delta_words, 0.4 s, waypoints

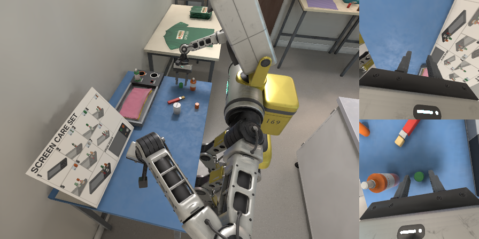R 14 809 972, -10 88 -46, -98 0 22, 48. L -126 630 322, -24 93 26, -93 -30 21, 40. Base. Camera 839, 0 77 64, 100 0 0

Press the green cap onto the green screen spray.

R down 7 tipaway 0 L right 0 B500500500
